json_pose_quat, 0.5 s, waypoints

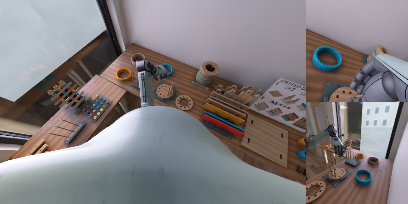R 645 13 1015, 4 -3 -100, 64 -77 5, 16, tips 19 39 149, 31 74 150, 8 74 150, -13 48 80. Base. Head 5 64. Camera 92 6 1712, 43 4 -90, 9 -100 0
{"arm": {"position": [0.645, 0.013, 1.015], "rotation": [0.020, 0.940, 0.340, 0.012], "gripper": 0.016, "thumb": [0.019, 0.039, 0.149], "index": [0.031, 0.074, 0.150], "middle": [0.008, 0.074, 0.150], "ring": [-0.013, 0.048, 0.080]}, "base": [0.000, 0.000, 0.000], "head": [0.094, 1.119]}

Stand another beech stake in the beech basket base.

{"arm": {"position": [0.649, 0.162, 0.999], "rotation": [0.007, 0.940, 0.341, 0.004], "gripper": 0.017, "ring": [-0.013, 0.048, 0.079]}}
